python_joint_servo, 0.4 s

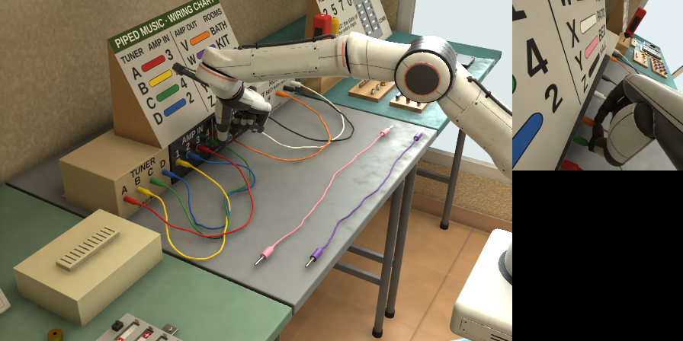R joints -11 47 57 -67 92 87, 811 4 47, 19 0 -98, 0 -100 0, 0, tips 23 56 155, 26 77 157, 9 63 90, -14 59 80, -32 59 73. Torso joints 317. Base. Camera 29 1136 800, 45 -72 -52, -85 -53 0
arm.servo_j([-0.198, 0.817, 0.994, -1.166, 1.610, 1.517])
arm.gripper.move(0.000)
arm.move_thumb(0.023, 0.056, 0.155)
arm.move_index(0.026, 0.077, 0.157)
arm.move_middle(0.009, 0.063, 0.090)
arm.move_ring(-0.014, 0.059, 0.080)
arm.move_little(-0.032, 0.059, 0.073)
torso.move(0.317)
base.move(0.000, 0.000, 0.000)

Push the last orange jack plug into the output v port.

arm.servo_j([-0.193, 0.739, 1.075, -1.181, 1.653, 1.544])
arm.gripper.move(0.002)
arm.move_thumb(0.023, 0.048, 0.155)
arm.move_index(0.025, 0.085, 0.157)
arm.move_middle(0.009, 0.063, 0.095)
arm.move_ring(-0.014, 0.057, 0.084)
arm.move_little(-0.031, 0.058, 0.076)
